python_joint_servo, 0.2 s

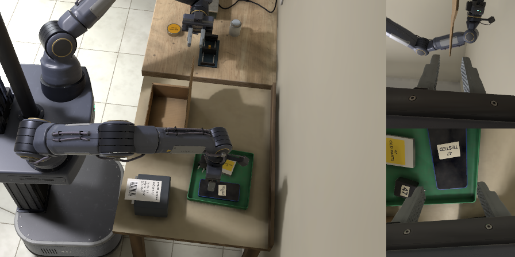R joints 6 53 12 65 -33 66 22, 607 -219 103, 0 0 -100, -11 -99 0, 74. L joints 26 52 2 63 56 106 56, 538 226 258, -9 -100 0, 100 -9 0, 30. Torso joints 539. Base. Camera 484 -950 1530, 3 54 -84, 100 1 5
right.servo_j([0.104, 0.925, 0.210, 1.141, -0.572, 1.160, 0.392])
right.gripper.move(0.074)
left.servo_j([0.458, 0.908, 0.030, 1.107, 0.984, 1.855, 0.983])
left.gripper.move(0.030)
torso.move(0.539)
base.move(0.000, 0.000, 0.000)

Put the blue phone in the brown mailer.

right.servo_j([0.107, 0.969, 0.205, 1.098, -0.575, 1.154, 0.382])
left.servo_j([0.458, 0.909, 0.030, 1.104, 0.984, 1.855, 0.984])
